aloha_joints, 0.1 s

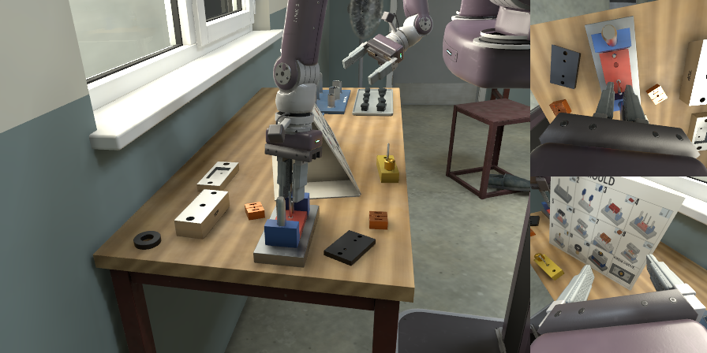R joints 51 35 44 117 -84 -65 144, 349 -223 200, 68 59 -44, 73 -62 30, 94. L joints 16 56 10 103 -47 9 -78, 432 321 83, 4 13 -99, 95 -32 0, 19. Torso joints 839. Base. Camera 261 1078 471, 26 -87 -41, -97 -26 -6
[0.278, 0.974, 0.178, 1.801, -0.826, 0.160, -1.364, 0.21, 0.883, 0.605, 0.772, 2.035, -1.467, -1.128, 2.506, 1.00, 0.839, 0.000, 0.000, 0.000]

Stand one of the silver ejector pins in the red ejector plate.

[0.279, 0.972, 0.179, 1.802, -0.827, 0.158, -1.363, 0.21, 0.885, 0.604, 0.772, 2.036, -1.468, -1.128, 2.505, 1.00, 0.839, 0.000, 0.000, 0.000]
